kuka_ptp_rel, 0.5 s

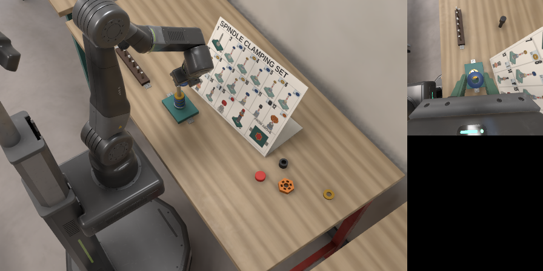R joints -7 17 108 37 56 79, 393 103 1037, 3 51 -86, 100 -7 0, 39. Torso joints 499. Base. Camera -123 -792 2249, 31 46 -83, 83 -56 0

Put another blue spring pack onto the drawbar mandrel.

PTP_REL {A1 -3.70, A2 0.00, A3 0.89, A4 0.65, A5 -2.46, A6 2.20}
GRIP(32.7)
